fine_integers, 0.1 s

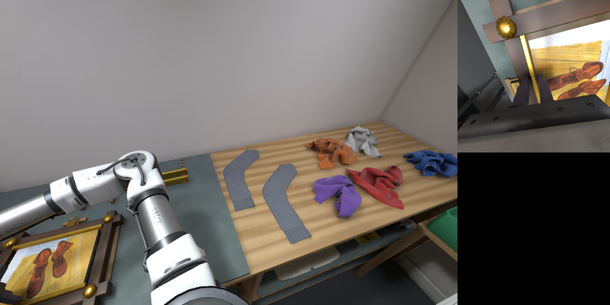R 472 436 903, 1 -1 -100, 100 0 1, 19. Base. Camera 252 -25 1425, 74 -23 -64, -30 -96 0
47243,43571,90335,22143,22106,49,1869,0,0,0

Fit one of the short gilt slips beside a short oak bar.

47517,43276,91236,22143,22106,54,2417,-2,24,0
